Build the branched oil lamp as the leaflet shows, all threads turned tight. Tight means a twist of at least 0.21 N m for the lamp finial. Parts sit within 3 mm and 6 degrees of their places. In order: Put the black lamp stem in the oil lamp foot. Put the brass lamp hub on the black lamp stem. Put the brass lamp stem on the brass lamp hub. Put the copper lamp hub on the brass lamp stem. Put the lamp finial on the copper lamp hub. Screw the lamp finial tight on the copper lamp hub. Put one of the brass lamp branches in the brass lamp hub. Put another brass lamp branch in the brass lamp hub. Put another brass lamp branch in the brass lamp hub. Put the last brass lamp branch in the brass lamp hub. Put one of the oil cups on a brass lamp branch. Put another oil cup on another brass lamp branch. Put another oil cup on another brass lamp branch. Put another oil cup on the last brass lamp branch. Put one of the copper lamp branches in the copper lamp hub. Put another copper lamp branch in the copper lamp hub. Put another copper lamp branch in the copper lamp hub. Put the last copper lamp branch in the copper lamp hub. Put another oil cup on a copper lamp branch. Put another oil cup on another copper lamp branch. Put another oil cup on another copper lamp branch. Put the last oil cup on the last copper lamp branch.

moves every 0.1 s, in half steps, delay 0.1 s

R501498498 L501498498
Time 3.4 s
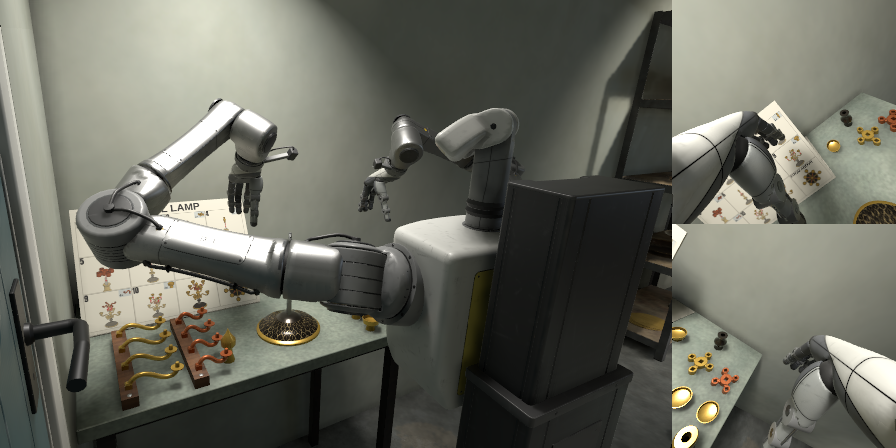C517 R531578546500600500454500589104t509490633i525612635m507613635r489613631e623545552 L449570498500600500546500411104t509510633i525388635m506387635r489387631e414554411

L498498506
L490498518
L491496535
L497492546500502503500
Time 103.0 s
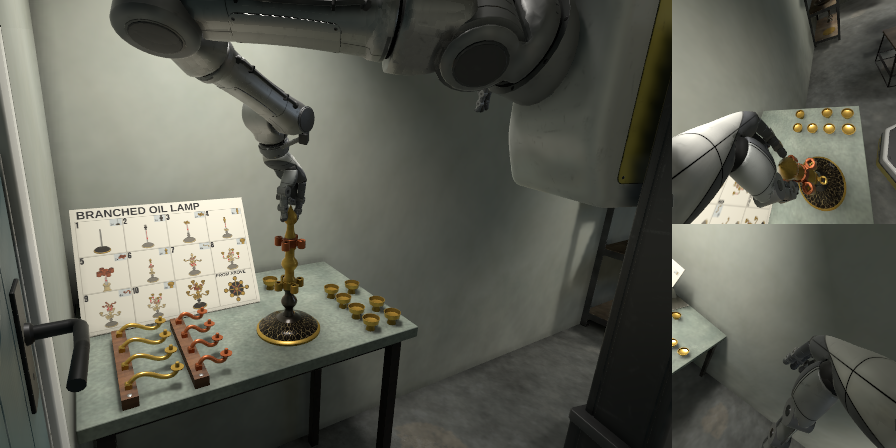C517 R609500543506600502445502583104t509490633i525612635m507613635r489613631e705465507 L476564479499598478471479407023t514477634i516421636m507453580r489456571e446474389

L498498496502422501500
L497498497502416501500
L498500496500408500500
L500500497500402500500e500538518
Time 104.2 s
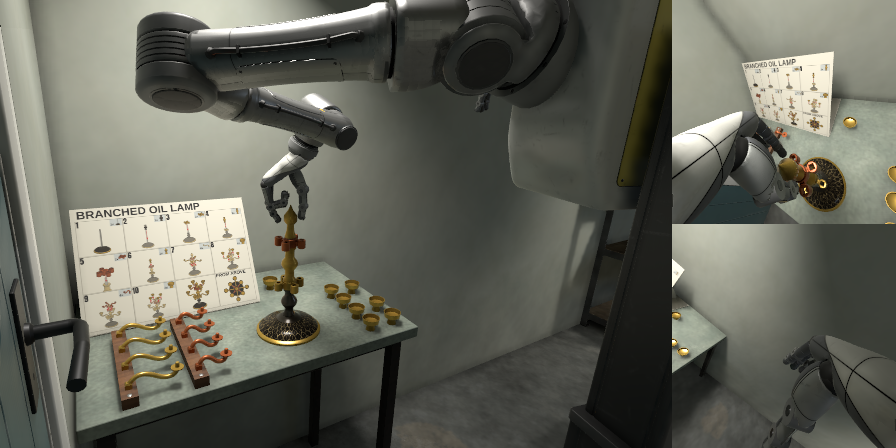C517 R610500543506600502445502583104t509490633i525612635m507613635r489613631e705465507 L476564478521598504598479493023t514477634i516421636m507453580r489456571e447493398

L503500497499484502500
L503500497500488500500
hold
L501498498
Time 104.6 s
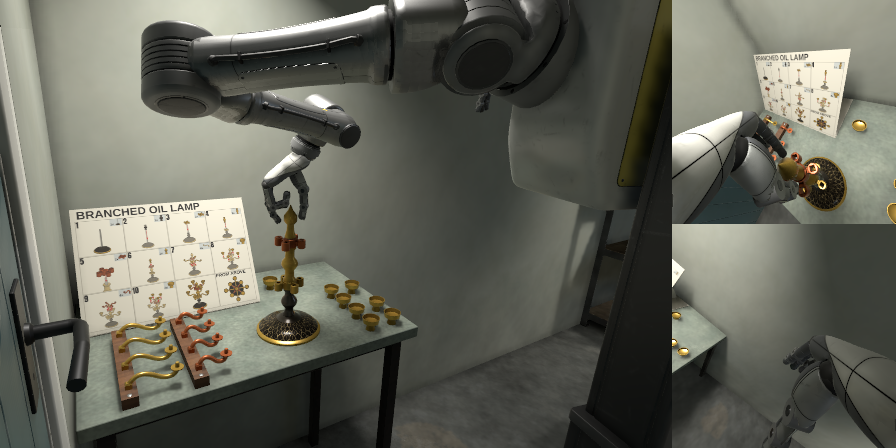C517 R610500543506600502445502583104t509490633i525612635m507613635r489613631e705465507 L476564478521598506598479502023t514477634i516421636m507453580r489456571e447494399

hold
Li500501500
Lt501496500i500504500
Lt501495500i500506500
hold
Lt501496500i500506500
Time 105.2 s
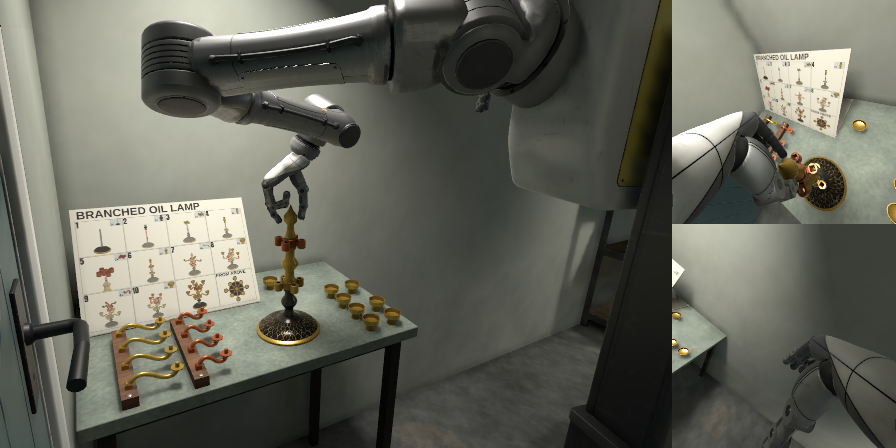C517 R610500543506600502445502583104t509490633i525612635m507613635r489613631e705465507 L476564478521598506598479501019t515474634i516424636m507453580r489456571e447494399

Lt500501500i500506500
Li500506500
Lt500496499i500504499
Lt501489498i502509497m500500497r500500497
Lt501484496i502514495
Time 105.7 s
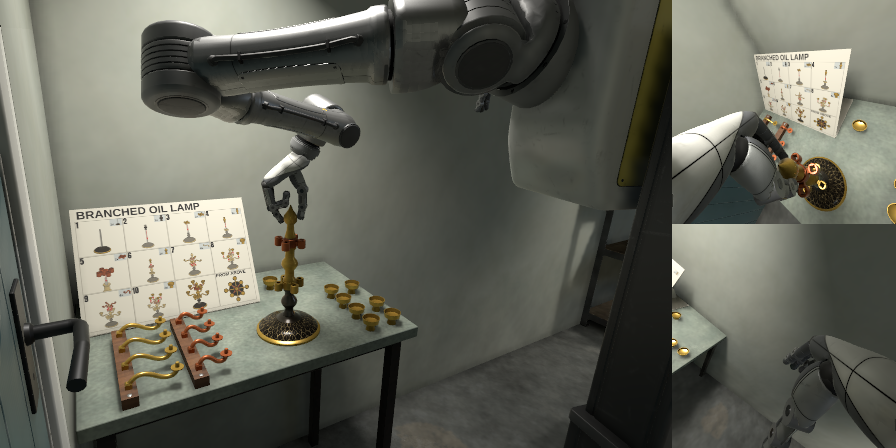C517 R609500543506600502445502583104t509490633i525612635m507613635r489613631e705465507 L476564478521598506598479501016t515474634i516429636m507453580r489456571e447494399

Lt501485497m500500496r500500497
L501498498499508502500t501485497i502514496m500500497r500500497
L501496498499520502500t501486497m500500497r500500497
L500496500500538500500t501485496m500500497r500500497
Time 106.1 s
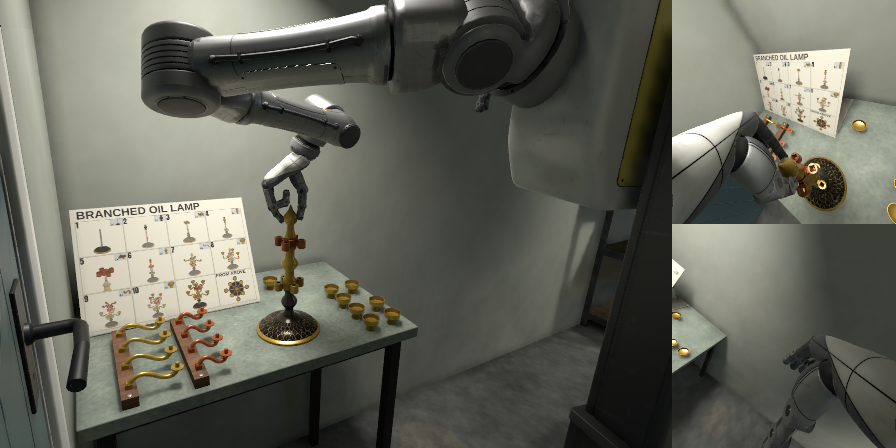C517 R610500543506600502445502583104t509490633i525612635m507613635r489613631e705465507 L476564478521598505598479500014t515472634i516430635m507453576r489456568e447494399

L502498501500556500500t501486497m500500497r500500497
L502498501500574500500t501486497m500500497r500499497
L502498501501590498500t501486497m500500497r500499497
L503498503501600498500t501486497m500500497r500499497e496450459
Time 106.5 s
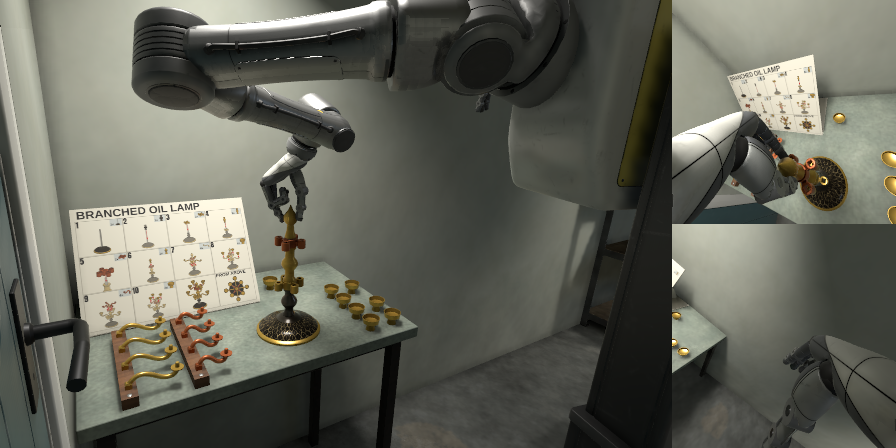C517 R610500543506600502445502583104t509490633i525612635m507613635r489613631e705465507 L476564478520598494588479457014t515471634i517430635m507453572r489456563e446488392

L503498503501604498500t501486496m500499497r500499498
L504498501501604498500t501486496
L504498501501600498500t501486496m500499498r500498499
L504498501501592498500t501486496
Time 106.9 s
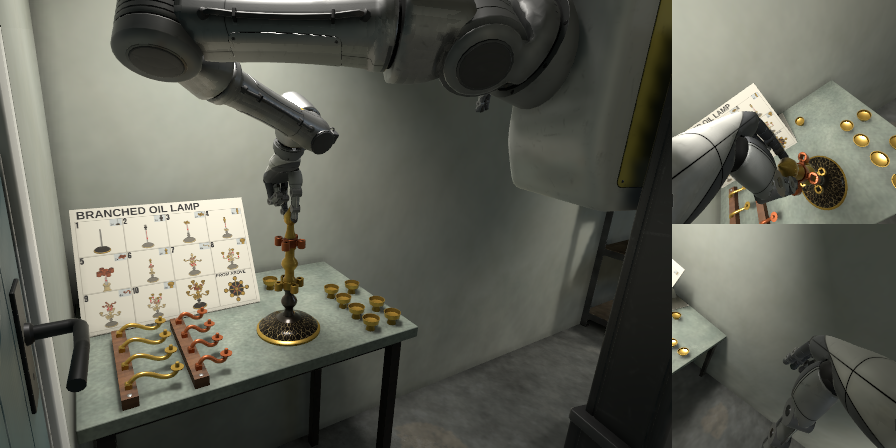C517 R610500543506600502445502583104t509490633i525612635m507613635r489613631e705465507 L476564479513598483545479413014t515471634i517430635m507452569r489455561e446481387

L506496500501586498500t501486497
L504496498501580498500t501486497
L504498498500576497500t501486497
L504498498498574499500t501486497
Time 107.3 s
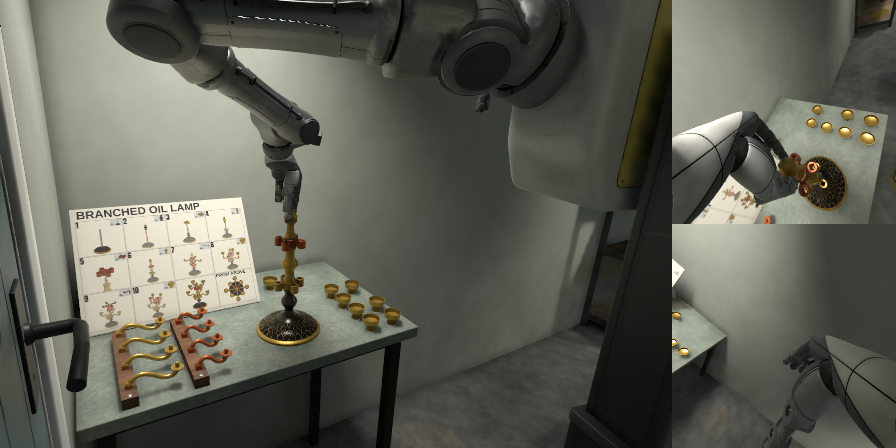C517 R609500543506600502445502583104t509490633i525612635m507613635r489613631e705465507 L476564479500598479480479404014t515471634i517430635m507452568r489453560e446475388

L504498498500574500500t501486496
L505498497500576500500t501486496
L505498497498580499500t501486496
L504498495497588500500t501486496
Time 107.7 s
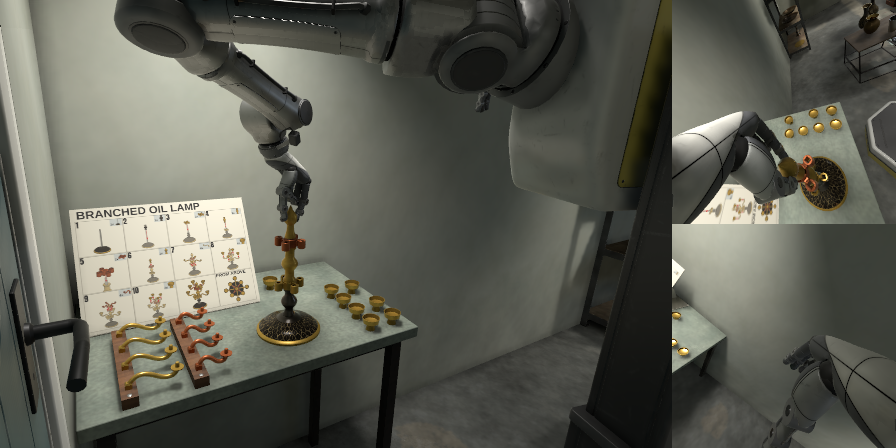C517 R610500543506600502445502583104t509490633i525612635m507613635r489613631e705465507 L477564479489598482434480427014t515471634i517430635m507452568r489453560e446475393

Re497504503 L504498495497596500500t501486497e502518555
L505496494497600500500t501486497
L504498493497604500500t501487497
L504498493497606500500t501487497
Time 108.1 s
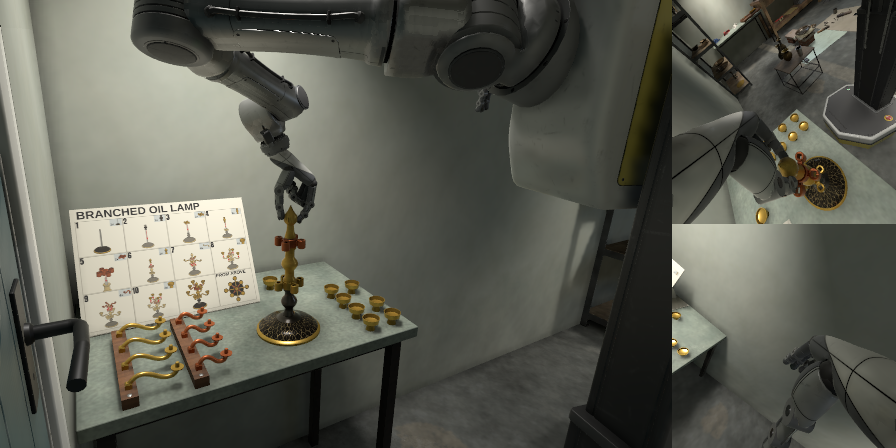C517 R610500543506600502445502583104t509490633i525612635m507613635r489613631e705466507 L477564478481598491405479475014t515471634i517429635m507452568r489453560e446477400

L501498493497606500500t501486496
L501498493497604500500t501486497e511516557
L501498493499604502500t501487496i502514496
L498498493499606502500t501487497
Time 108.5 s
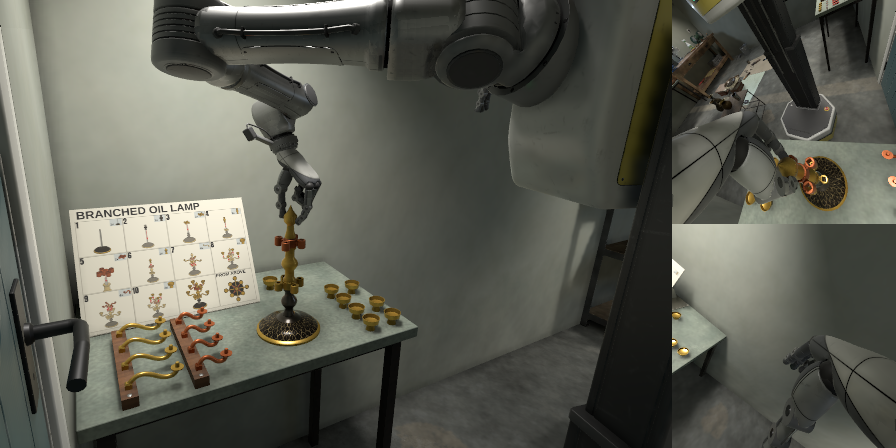C517 R610500543506600502445502583104t509490633i525612635m507613635r489613631e705466507 L477564478480598506413480546014t515471634i517429635m507452568r489453560e448481410

L498498493499606502500t501486497i502515496
L497498495497604503500t501487497i502514496e508506531
L497496495499602504500t501486497i502515496
L497498497500592503500t501486496
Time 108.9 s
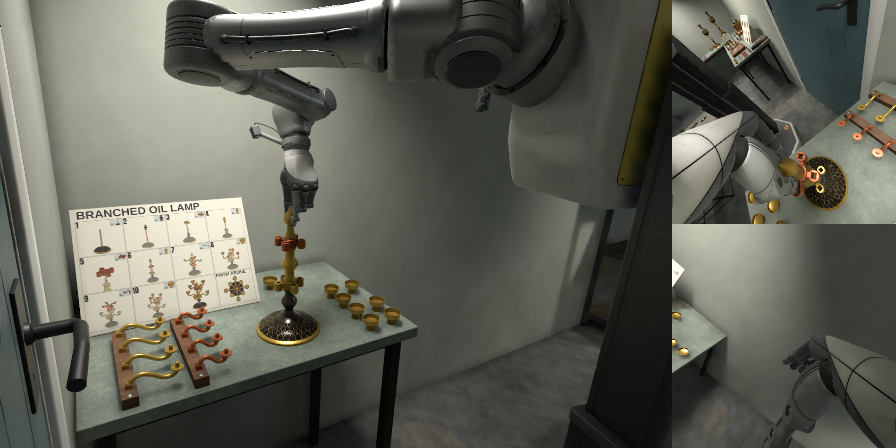C517 R610500543506600502445502583104t509490633i525612635m507613635r489613631e705466507 L477564478489598518466479592014t515471634i516430635m507452567r489453560e449483416

L497498497499578502500t501486496
L500498497499554502500t501486496i502514496
L500498497500530500500t501486497i503515496
L500498497500516500500t501486497
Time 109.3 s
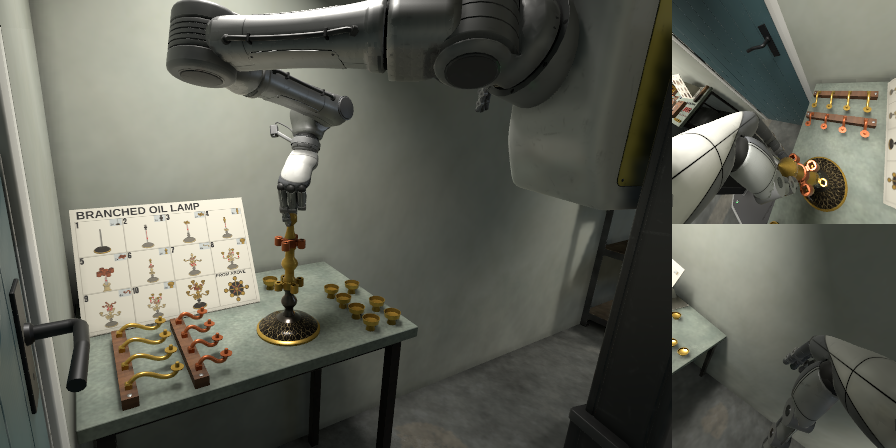C517 R610500543506600502445502583104t509490633i525612635m507613635r489613631e705466507 L476564478500598521522480595014t515471634i516429635m507452567r489453560e449483417

L500498497502510501500t500486497i502515496
L501498498502510501500t501486496
L501498498500510500500t501486496
L501498498500508500500t501486496
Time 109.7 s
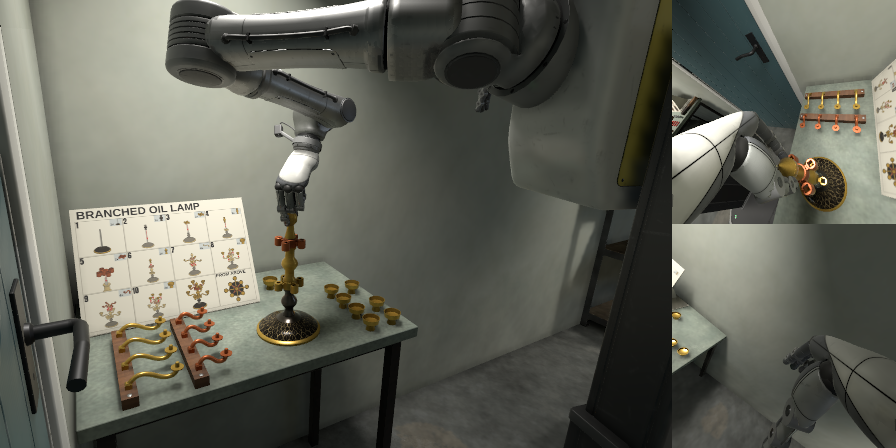C517 R610500543506600502445502583104t509490633i525612635m507613635r489613631e705466507 L476564477501598521529479593014t515471634i516430636m507452567r489453560e449483417

Lt501486496
Lt501486497
Lt501486497
Lt500487497i502514496
L501496498t500494498i501507498
Lt500500499i500499500
L501496498500492500500t500501500
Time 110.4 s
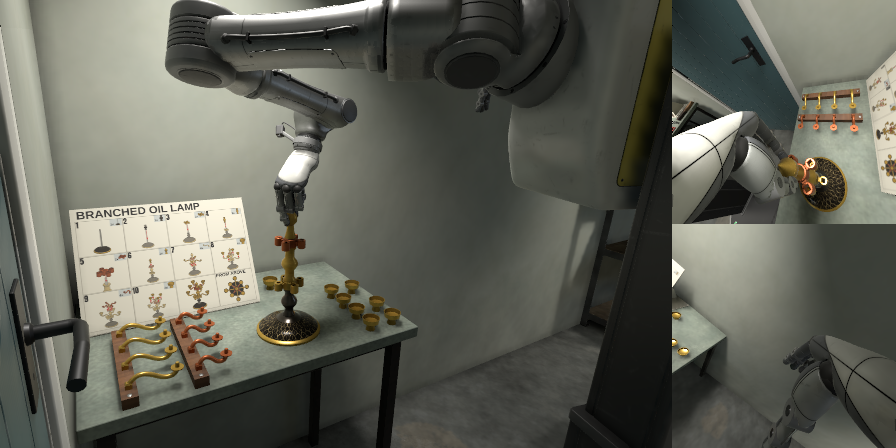C517 R610500543506600502445502583104t509490633i525612635m507613635r489613631e705466507 L476564478502598521532480592015t515472634i516429636m507452567r489453560e449483417

L503498497500480500500
L503498497500462500500t500501500i500499500
L504498498500444500500t500501500i500499500
L506498500500424500500t499505500i500494500m500500501r500501501e502498507
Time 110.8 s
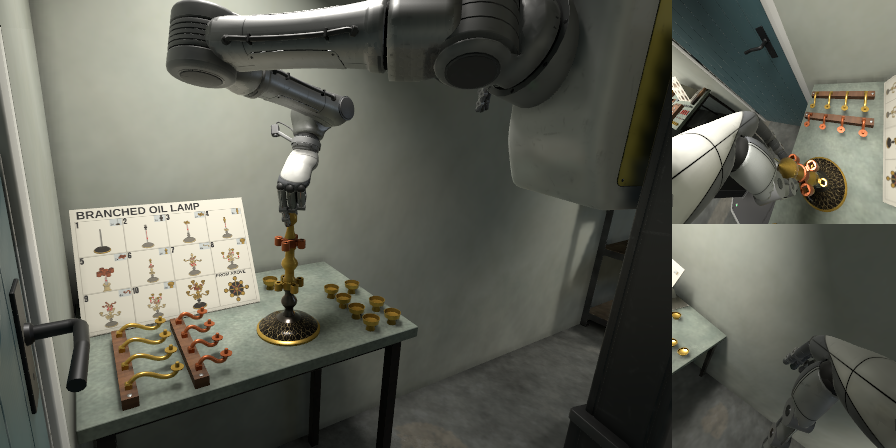C517 R610500543506600502445502583104t509490633i525612635m507613635r489613631e705466507 L476564477497598521509480598018t515474634i516427636m507452567r489453560e449484418

L506500500500408500500m500501506r500502505
L506498500500400500500t499503500m500501509r500503507
L506498500500396500500m499501509r500503507
L504498501502396501500t500499500m499500506r500501506
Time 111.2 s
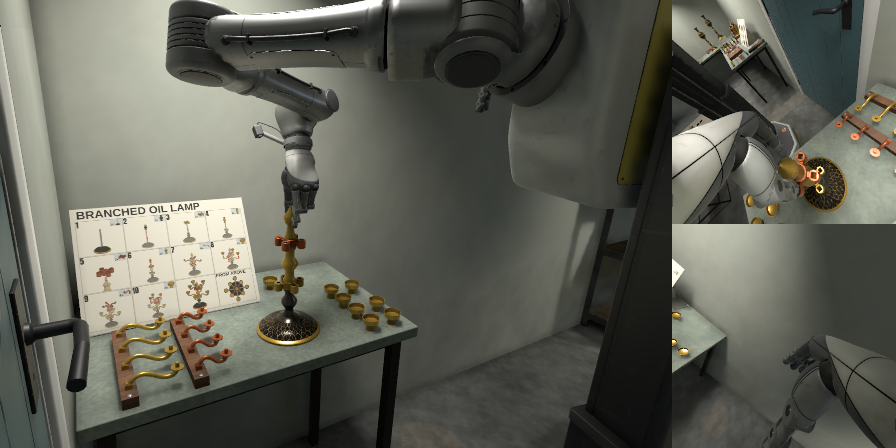C517 R610500543506600502445502583104t509490633i525612635m507613635r489613631e705466507 L477564478484598514445480581024t514478634i516422636m507453576r489456567e449483416

L503498503501396498500e492488472
Re500496500 L502498501501396498500m500500503r500500503
L502496504501396498500
L500498503502396501500
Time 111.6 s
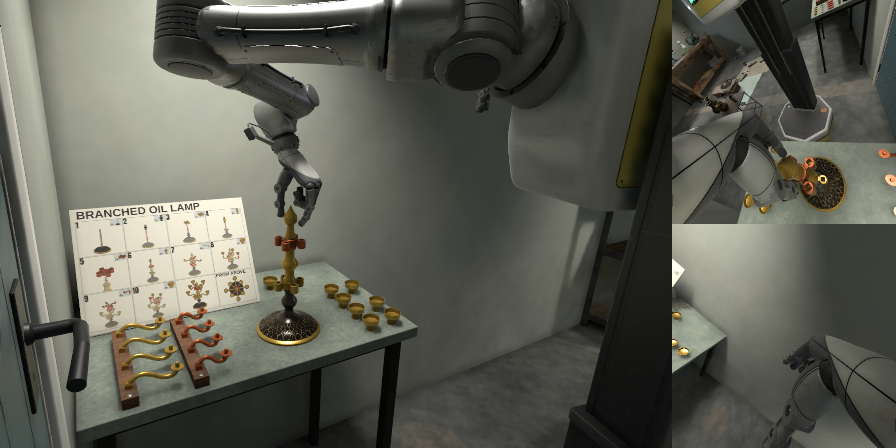C517 R610500543506600502445502583104t509490633i525612635m507613635r489613631e705466507 L477564478479598501408479532024t514477634i516421636m507453579r489457571e448481411

L499500502502396501500
L499498502503398500500
L499498502503400500500
L499498502503404500500
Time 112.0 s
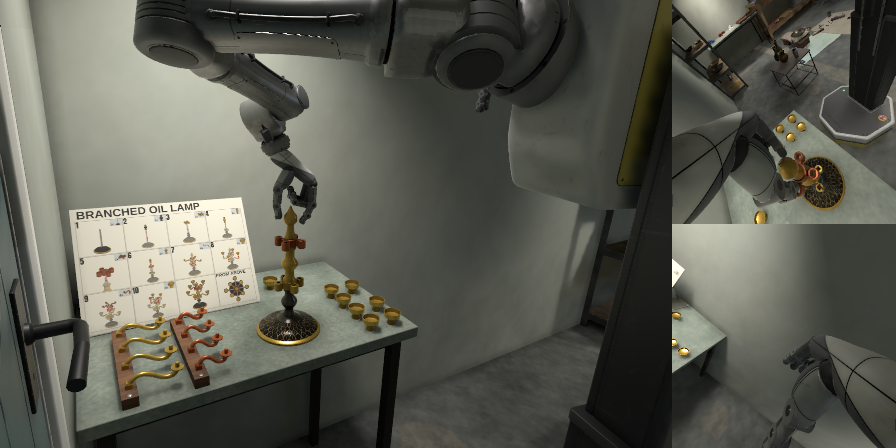C517 R610500543506600502445502583104t509490633i525612635m507613635r489613631e706465507 L477564478483598486410479462023t514477634i516421636m507453580r489457571e446477401

L499498502503410500500
L499498502503418500500
L498498499502424501500
L500498497502426501500
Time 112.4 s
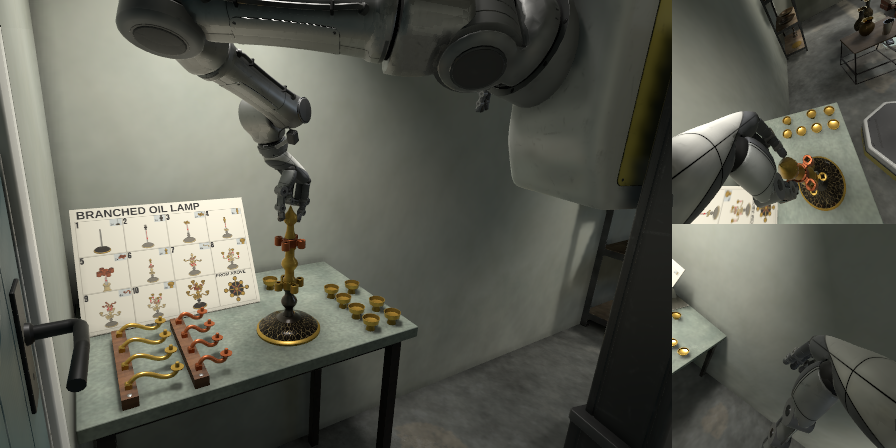C517 R610500543506600502445502583104t509490633i525612635m507613635r489613631e706465507 L476564479494597479449479417023t514477634i516421636m507453580r489457571e446474392

L498498496503428503500
L500500497502426501500
L500500497502422501500
L498498499502416501500
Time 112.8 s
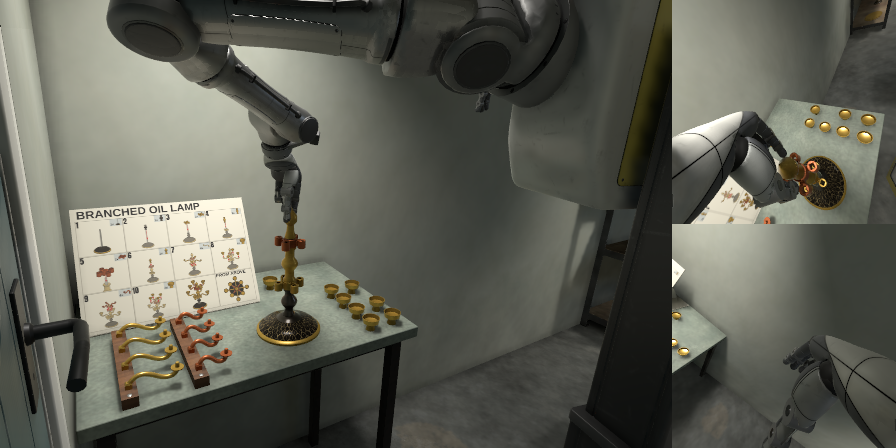C517 R610500543506600502445502583104t509490633i525612635m507613635r489613631e705465507 L476564479505598478497478402023t514477634i516421636m507453580r489457571e446476387

L497498497502410501500e498528506
L498498496500404500500
L500498494500398500500
L501500493500396500500
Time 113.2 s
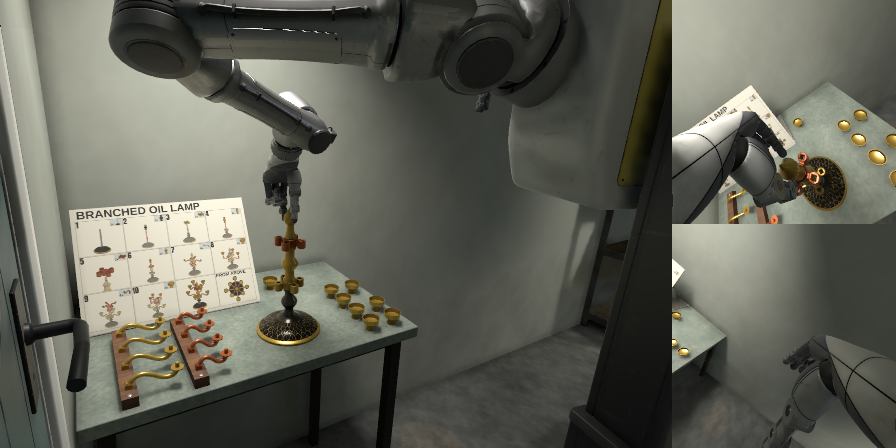C517 R609500543506600502445502583104t509490633i525612635m507613635r489613631e705465507 L476564479517598486557479420023t514477634i516421636m507453580r489457571e446481387

L501500493499398502500e503546551
L502498494499408502500
L502498494499422502500
L502500494499444502500
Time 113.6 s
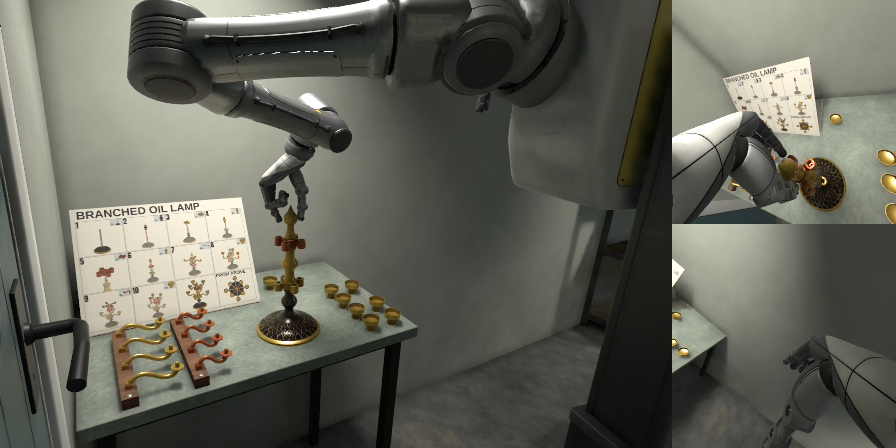C517 R609500543506600502445502583104t509490633i525612635m507613635r489613631e705465507 L476564478522598500594479474023t514477634i516421636m507453580r489457571e446489394

L501498496497466500500
L503498497497480500500
L503498497499484502500
L503500497499488502500
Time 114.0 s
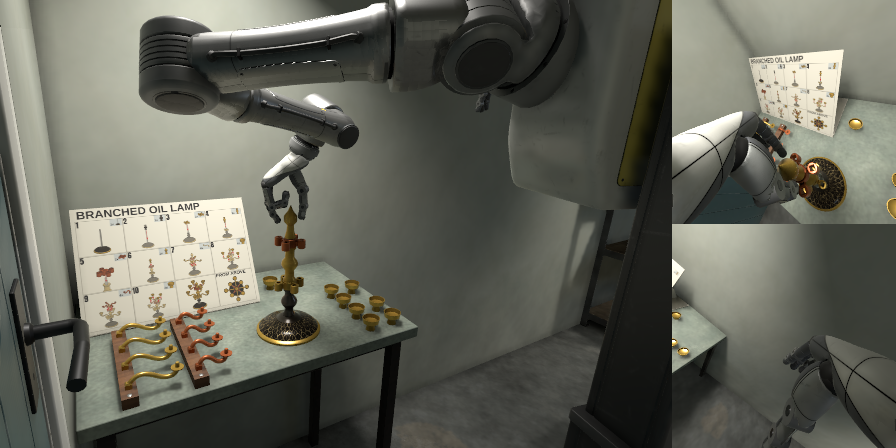C517 R610500543506600502445502583104t509490633i525612635m507613635r489613631e705465507 L476564478521598505598479497023t514477634i516421636m507453580r489457571e447493398

hold
hold
hold
Lt500498500i500504500
Lt501495500i500506500
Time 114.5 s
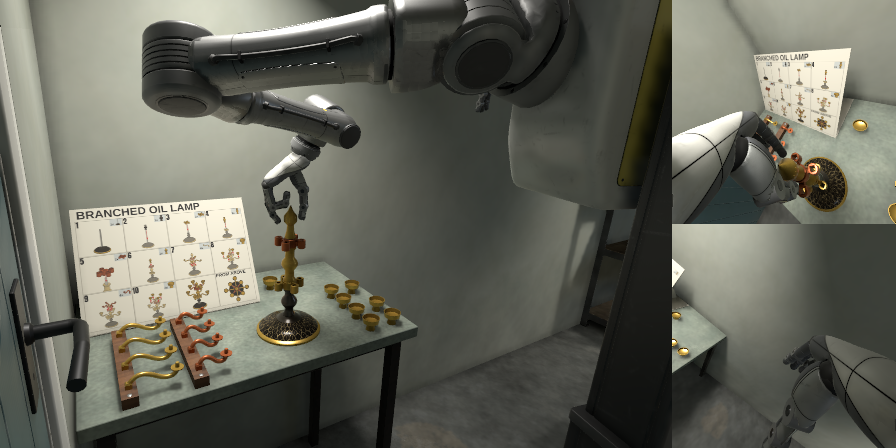C517 R610500543506600502445502583104t509490633i525612635m507613635r489613631e705465507 L476564478520598505598479501023t514477634i516421636m507453580r489457571e447494399

Li500506500
Lt501496500i500507500
Lt500501500i500507500
Li500507500
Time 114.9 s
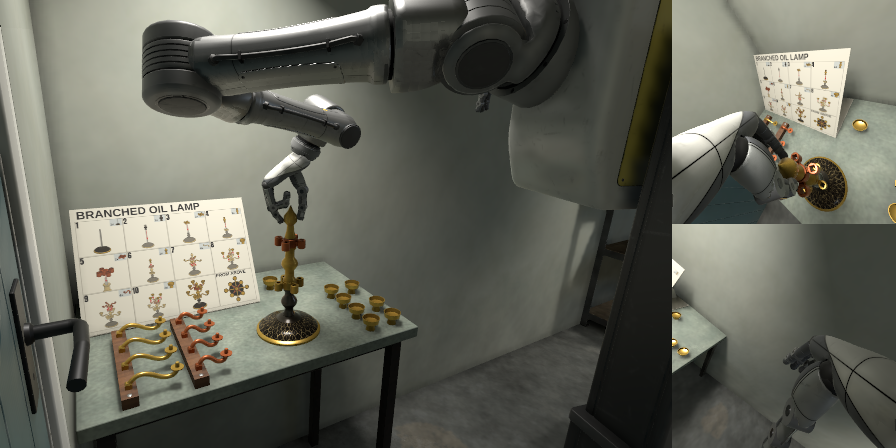C517 R610500543506600502445502583104t509490633i525612635m507613635r489613631e705465507 L476564478520598505598479501016t515473634i516428636m507453580r489457571e447494399

Lt500496499i500505498
Lt501490498i502510497m500500498r500500498
Lt501485497i502514495m500500496r500500497
Lt501484497i502515496r500500497
L501496498500502500500t501485497m500500497r500500497
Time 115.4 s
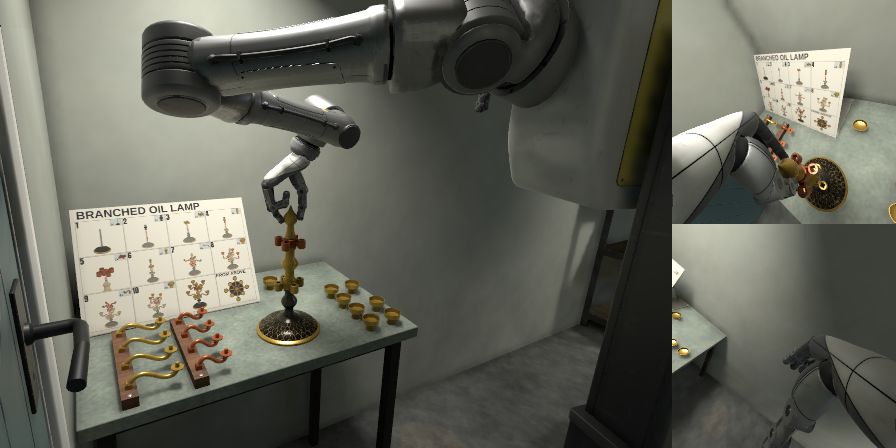C517 R609500543506600502445502583104t509490633i525612635m507613635r489613631e705465507 L475564478520598505598479501015t515473634i517431636m507453579r489457570e447494399

L501496498500514500500t501486496m500500497r500500497
L503498500500528500500t501486496m500500497r500500497
L503498500501548498500t501486496m500500497r500500497e496474480
L502498501501566498500t501486497m500500497r500499497
